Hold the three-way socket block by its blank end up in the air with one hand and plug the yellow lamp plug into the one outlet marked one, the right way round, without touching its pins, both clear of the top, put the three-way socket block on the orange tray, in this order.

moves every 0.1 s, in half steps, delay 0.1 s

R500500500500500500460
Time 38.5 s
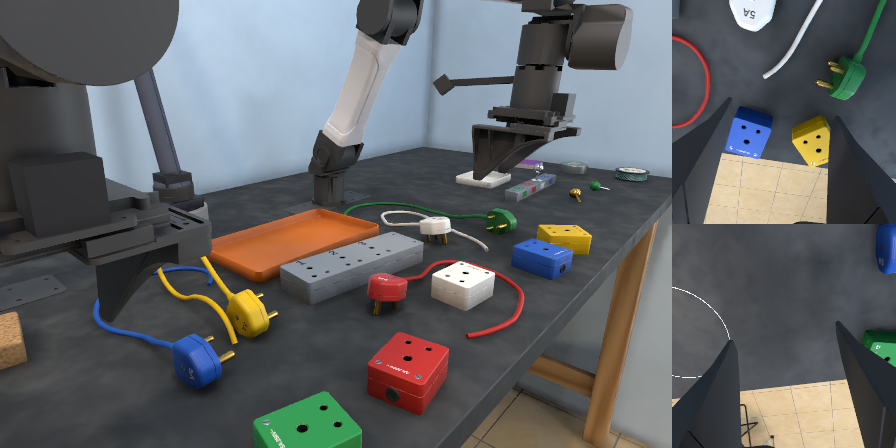C519 R455538313498600503568499573075 L556537422498600500568501574075

R506502518503504495460
R513506547508510484460
R518512585516518471470
R526512616523524460500
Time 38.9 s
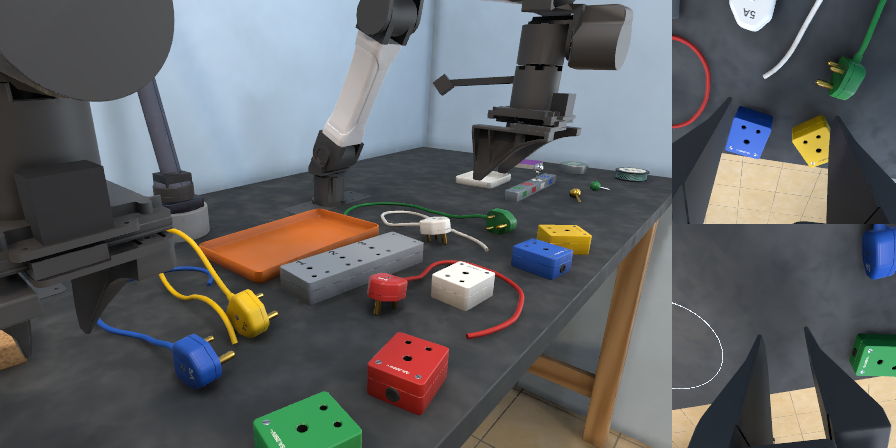C519 R457541321507599508572490569019 L556537422498600500568501574075

R530512632526528455500
R529516635526530453500
R525518630528530456500
R521516621527528459500
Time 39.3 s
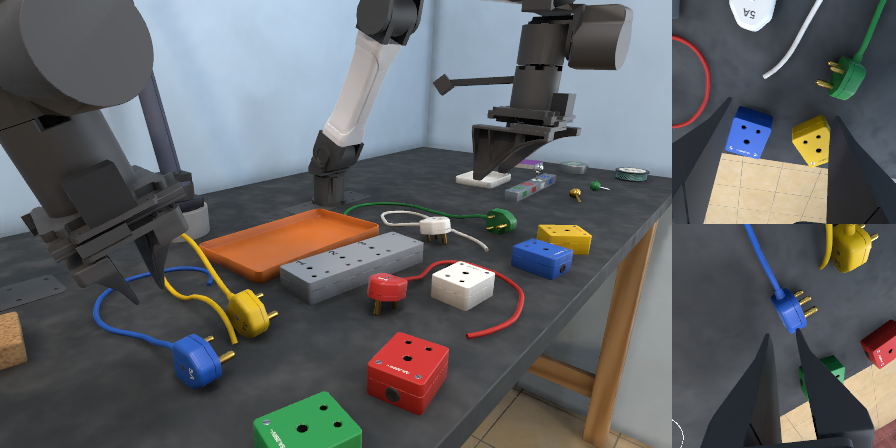C519 R462544345537591520575458550019 L556537422498600500568501574075

R517514601523524467500
R513510580517518473500
R509506552511510482500
R503502528
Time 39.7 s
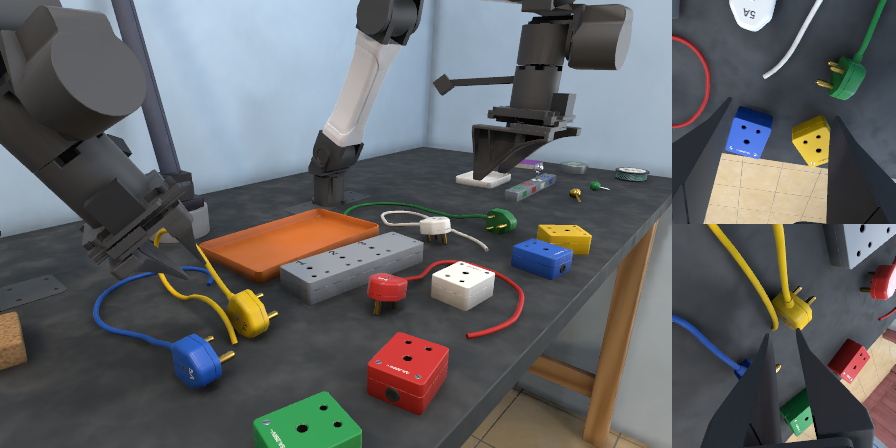C519 R465546360555580524572440535019 L556537422498600500568501574075

hold
hold
R500500506502500499500
R504512509
R507524514504502499500
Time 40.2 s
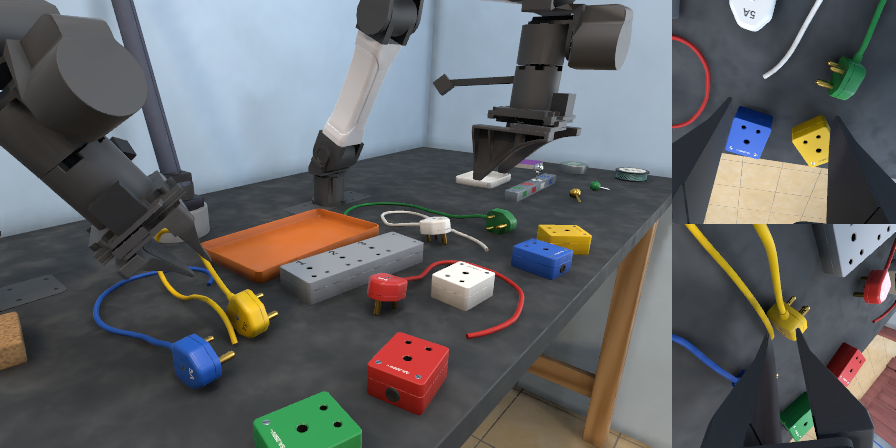C519 R466547361556579525571439534019 L556537422498600500568501574075

R512540518506502501500
R518550519507502504500
R520554518
R519546513
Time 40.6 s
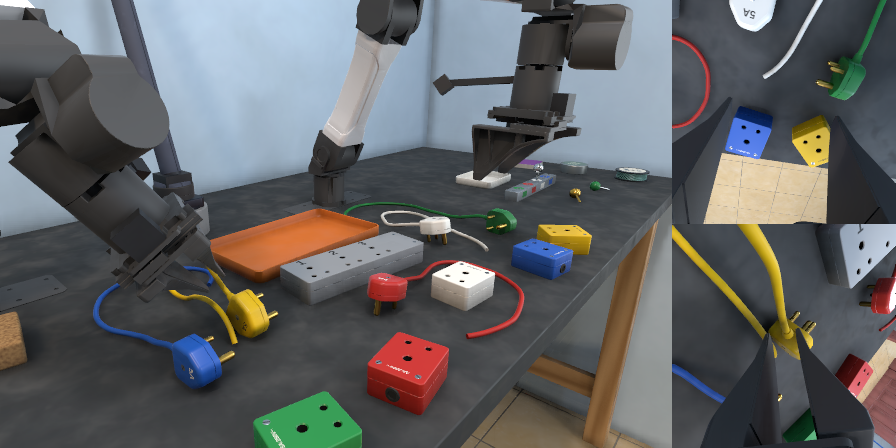C519 R469554364556579527572438532019 L556537422498600500568501574075

R516536510
R513528507
R505522503
hold
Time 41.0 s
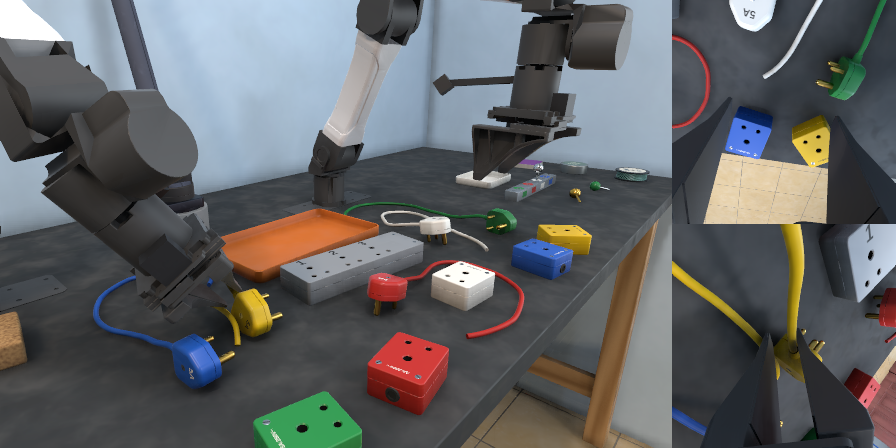C519 R472558366556578528571438532019 L556537422498600500568501574075

R498514500
hold
hold
hold
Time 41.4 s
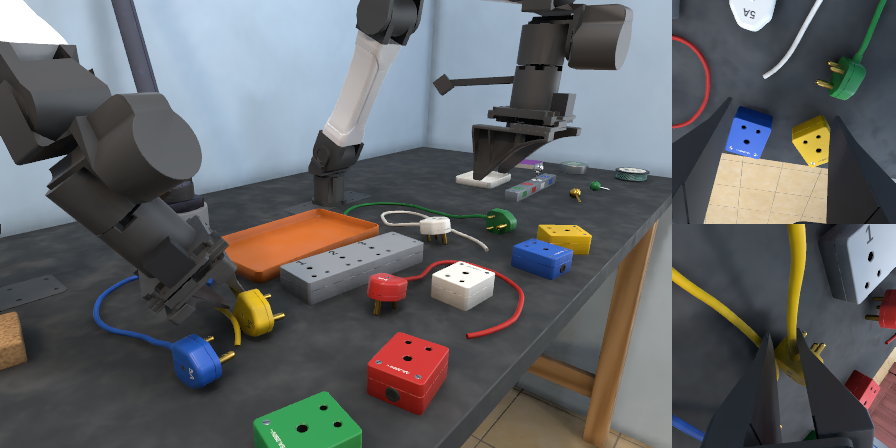C519 R472558366556578528571437532019 L556537422498600500568501574075

R496514499497502503491
R496514499497502503491
R495512497499502504494
R497512497499502504495
hold
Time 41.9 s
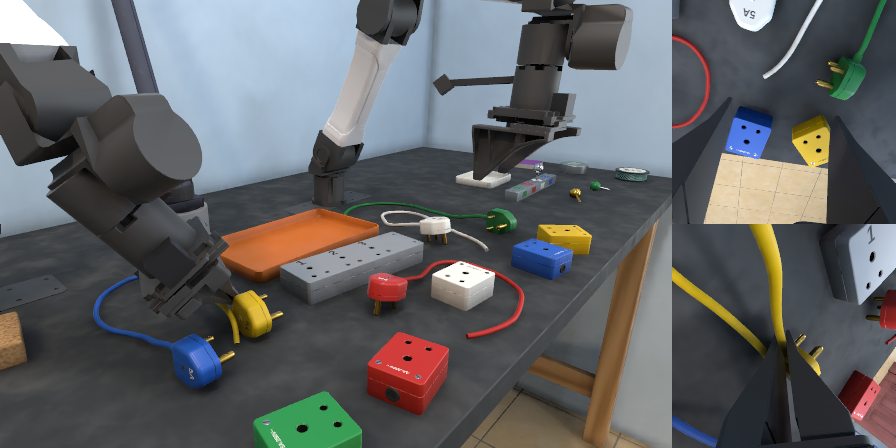C519 R472558366556578527571437532005 L556537422498600500568501574075

hold
hold
R496510499499502504490
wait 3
R502500500490504506500
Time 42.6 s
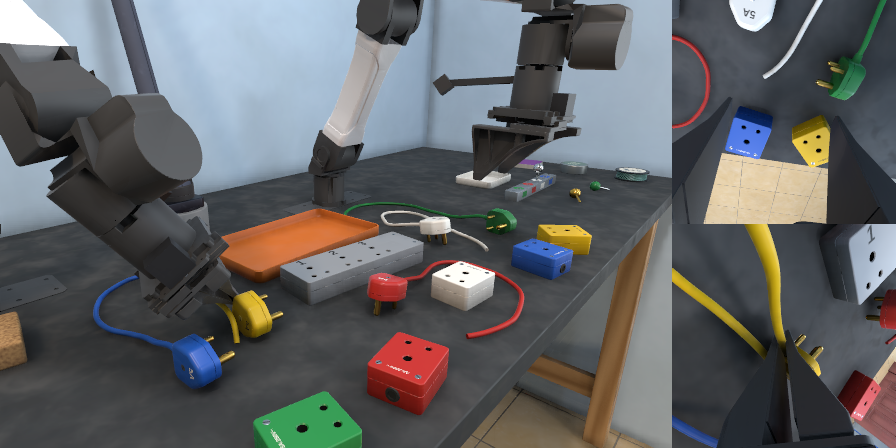C519 R472558366556578527571437532005 L556537422498600500568501574075

R509490504481508510500
R513486505469508517500
R516486504460504527500
R516490502455500532500
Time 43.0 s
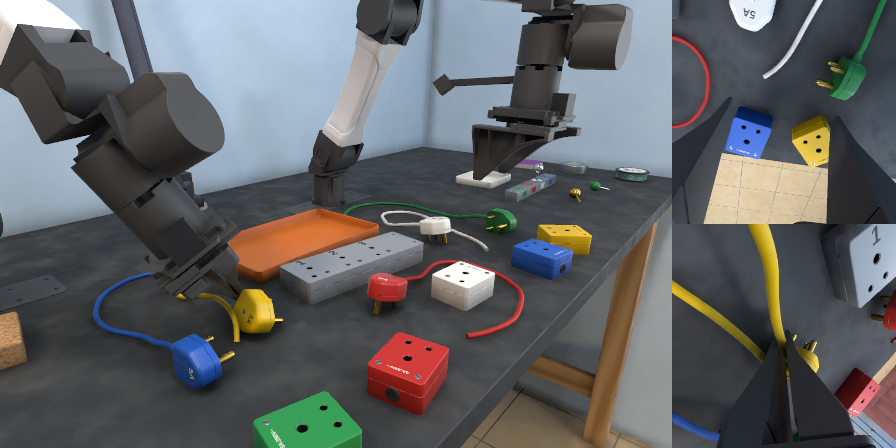C519 R474557367548587512578451539005 L556537422498600500568501574075

R516492500452496533500
R515498498454490534500
R514498495456486534500
R514498493456480534500
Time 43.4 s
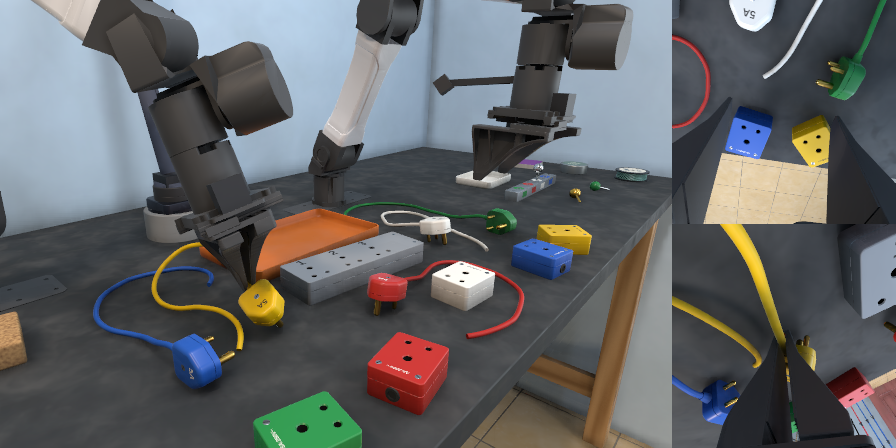C519 R476557367528595486583483553005 L556537422498600500568501574075

R513496491457476532500
R516498487458472528500
R517500484458468526500
R517504482458468526500
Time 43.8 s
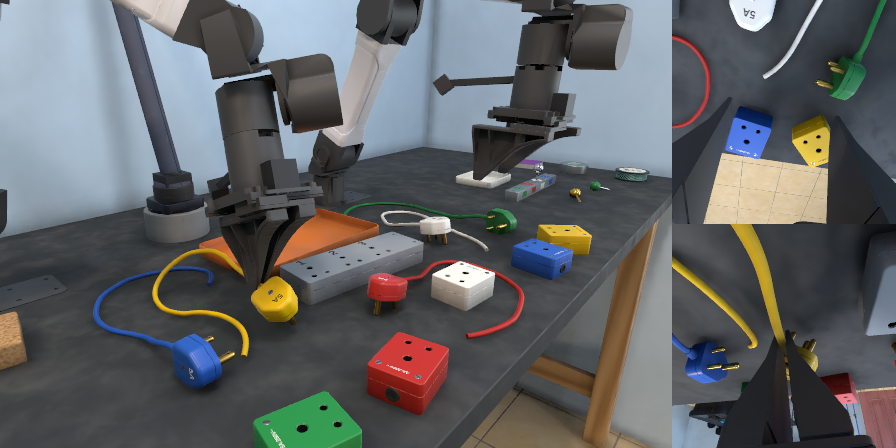C519 R478557364515592464573514566005 L556537422498600500568501574075

R518508480456468526500
R517514482457472522500
R517516484460474519500
R513516489466480512500
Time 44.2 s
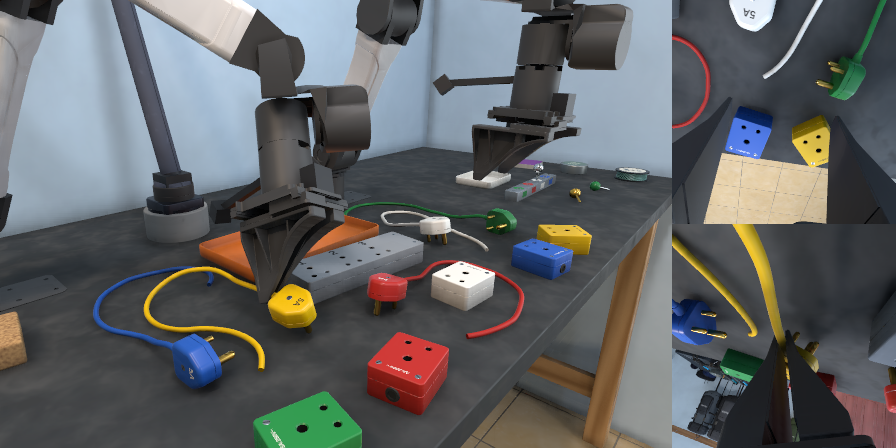C519 R481559361511582443557542571005 L556537422498600500568501574075

R510516492473486508500
R509510496483492504500
hold
hold
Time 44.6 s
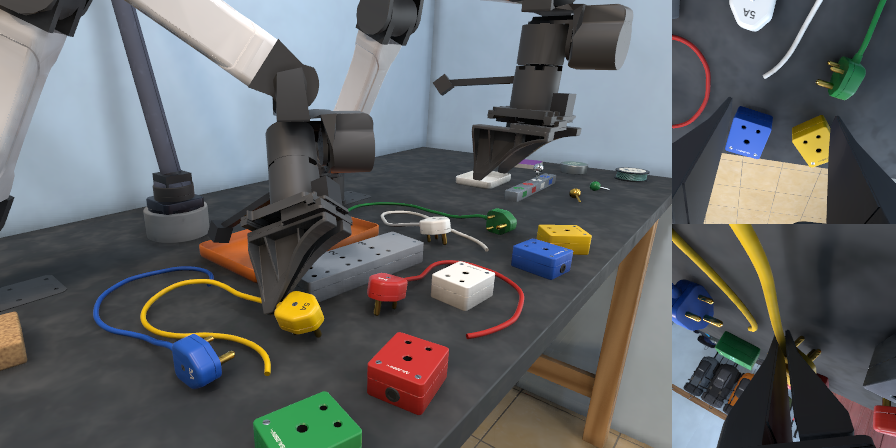C519 R482561360511575435551552568004 L556537422498600500568501574075

hold
R503506503495500505500
R503508505490500508500
R502510507487500509500
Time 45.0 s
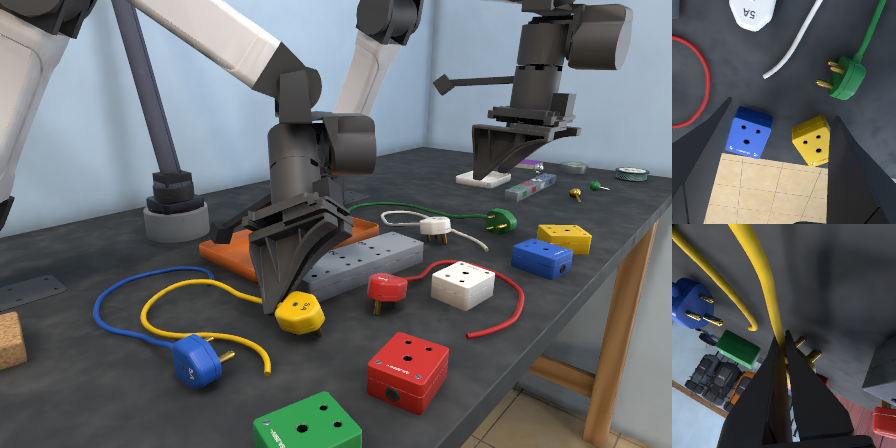C519 R482561360510573433550555567004 L556537422498600500568501574075

R500510506488502507500
hold
hold
R501508504500500502500
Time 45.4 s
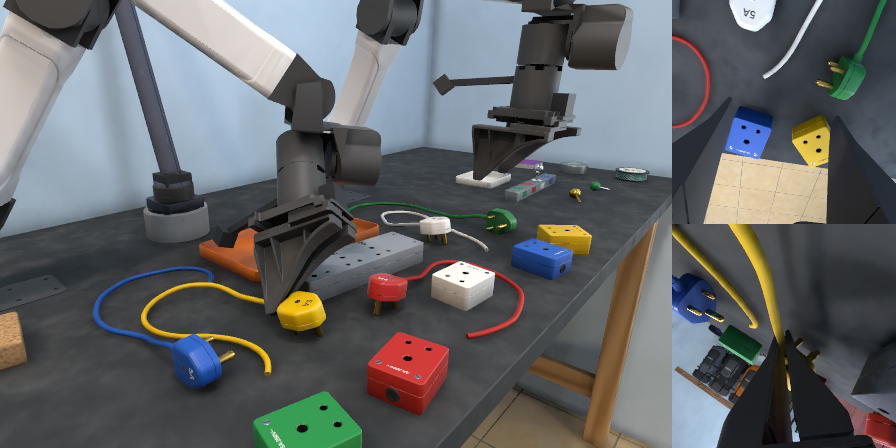C519 R482561361507570429549559563004 L556537422498600500568501574075

hold
R500500500500500500500
hold
hold
hold
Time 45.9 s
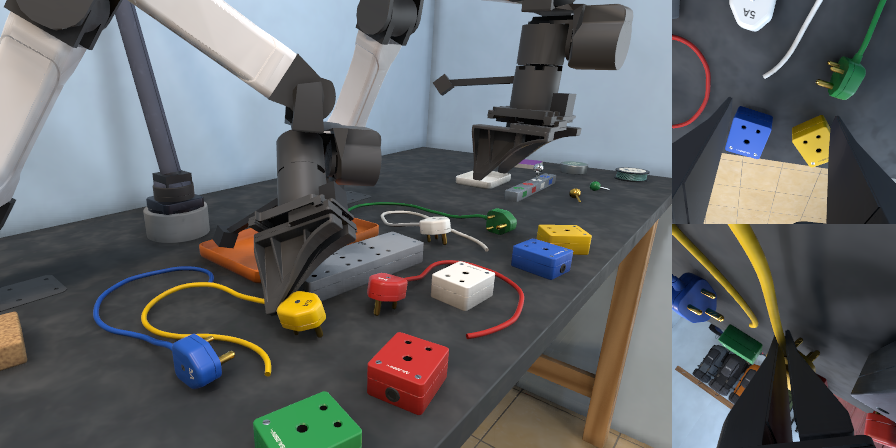C519 R482561361507570429549560563004 L556537422498600500568501574075

R500500502500500500512 L489502493496512499500
L476502488490528499500
R498490510 L463506482485544500500
R497478520504500501500 L456504478482552499500
R502458523515500498500 L453504475478558498500
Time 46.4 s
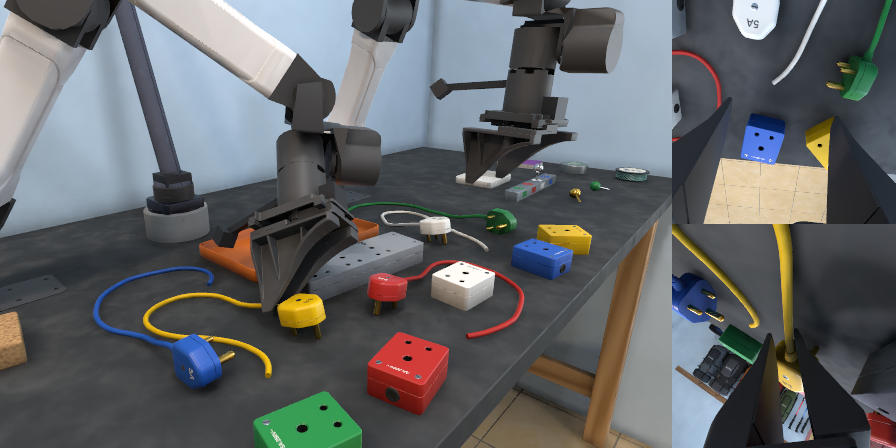C519 R481560361507570429549560563017 L552539420497600496580505559075

R510442519527502490500 L451504475478560498500
R512442509541500486500 L452506477478560498500
R514450495550500484500 L452508477480560499500
R514464485556500483500 L452508477480560499500
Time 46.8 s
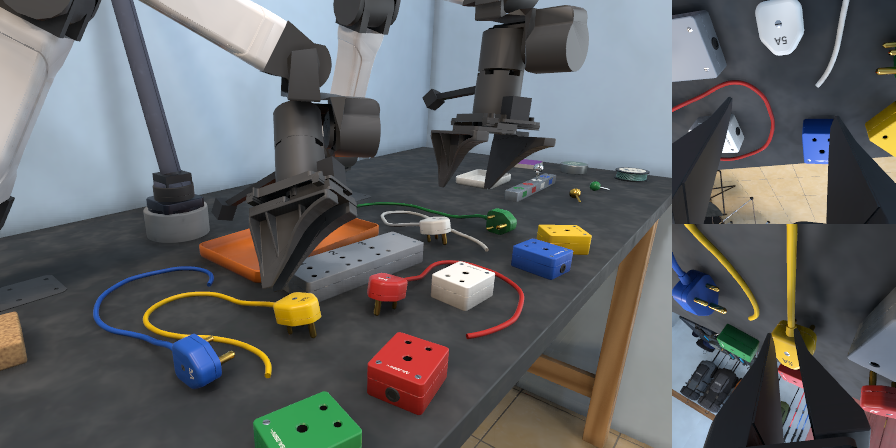C519 R482553364509582443551545573016 L543541415494599484596510525075

R510474484555498485500 L453508475480560499500
R511478488553496485500 L450508477477560500500
R514476493547496485500 L452508479477560500500
R514474493537498485500 L450506479477560500500
